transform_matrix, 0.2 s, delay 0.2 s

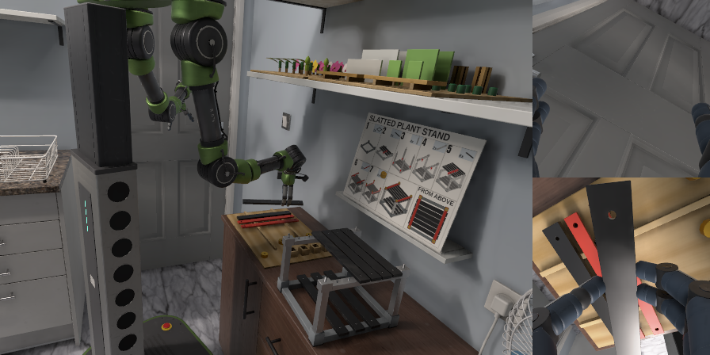R 554 -169 926, 4 6 -100, -62 -78 -7, 25, tips 0 -22 145, 12 20 146, -12 20 146. L 531 686 1110, 33 34 -88, -94 6 -33, 126, tips 0 75 145, 12 -74 147, -12 -74 147. Base. Camera -440 -1066 1471, 66 68 -32, 73 -67 8
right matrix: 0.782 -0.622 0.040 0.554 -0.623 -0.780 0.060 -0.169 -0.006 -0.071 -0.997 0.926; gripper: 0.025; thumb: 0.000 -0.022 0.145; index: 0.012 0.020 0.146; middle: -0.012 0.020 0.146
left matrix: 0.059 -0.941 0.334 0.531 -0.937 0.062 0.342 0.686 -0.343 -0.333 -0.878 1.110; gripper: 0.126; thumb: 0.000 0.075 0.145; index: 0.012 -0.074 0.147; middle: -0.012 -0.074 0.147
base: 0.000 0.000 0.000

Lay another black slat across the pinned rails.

right matrix: 0.604 -0.792 0.089 0.507 -0.797 -0.599 0.078 -0.267 -0.008 -0.118 -0.993 0.963; gripper: 0.010; thumb: 0.000 -0.008 0.140; index: 0.012 0.009 0.143; middle: -0.012 0.010 0.143
left matrix: 0.060 -0.941 0.334 0.531 -0.937 0.063 0.344 0.686 -0.345 -0.334 -0.877 1.110
